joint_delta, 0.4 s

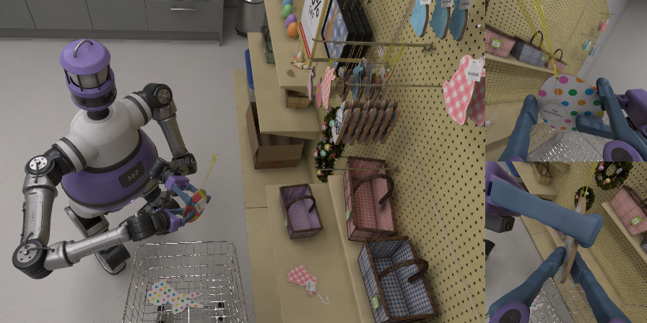R joints 95 40 -81 99 -59 48 -47, 517 -23 1074, 13 84 -53, 97 2 26, 3. L joints 31 -4 -47 124 136 73 79, 509 23 1097, 99 -3 13, -11 -73 68, 92. Torso joints 158. Camera 1007 -469 2306, -33 48 -81, 76 65 8

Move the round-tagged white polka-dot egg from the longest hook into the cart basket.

R499500500501500501497497 L500500501499500499500508
